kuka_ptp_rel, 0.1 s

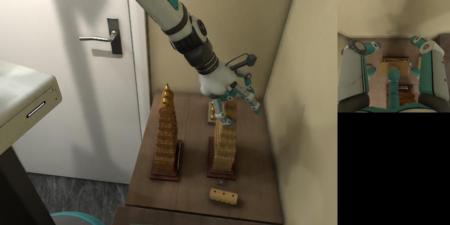R joints -49 38 103 116 -16 55, 541 454 237, 52 21 -83, -47 -74 -48, 75, tips 0 -58 147, 66 -22 149, 33 46 147, 12 -17 93, -55 -18 147. Torso joints 781. Base. Camera 623 -163 753, -31 67 -67, 91 42 0

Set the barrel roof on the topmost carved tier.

PTP_REL {A1 0.03, A2 -0.61, A3 0.34, A4 0.16, A5 0.05, A6 -0.46}
GRIP(74.1)
SET_index({index_x -1.6, index_y 0.6, index_z -0.5})
